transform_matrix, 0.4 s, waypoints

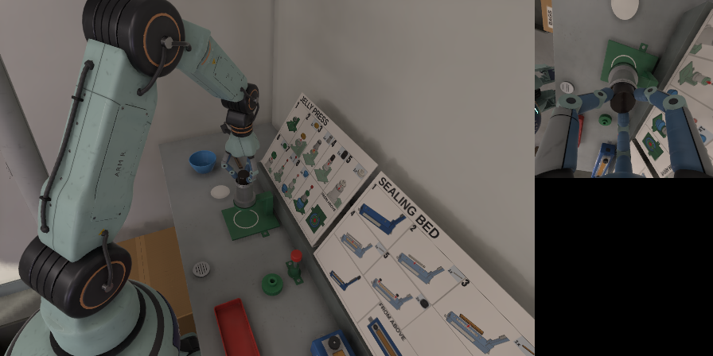R 393 251 971, -1 0 -100, 94 -35 -1, 35, tips 0 -25 146, 21 13 146, -23 13 147. Base. Camera 104 -390 1571, 38 65 -66, 87 -49 1
matrix: 0.352 0.936 -0.006 0.393 0.936 -0.352 0.002 0.251 0.000 -0.006 -1.000 0.971; gripper: 0.035; thumb: 0.000 -0.025 0.146; index: 0.021 0.013 0.146; middle: -0.023 0.013 0.147
base: 0.000 0.000 0.000

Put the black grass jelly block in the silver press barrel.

matrix: 0.352 0.936 -0.005 0.393 0.936 -0.352 0.003 0.251 0.001 -0.005 -1.000 0.965; gripper: 0.020; thumb: 0.000 -0.024 0.146; index: 0.019 0.012 0.146; middle: -0.021 0.012 0.147
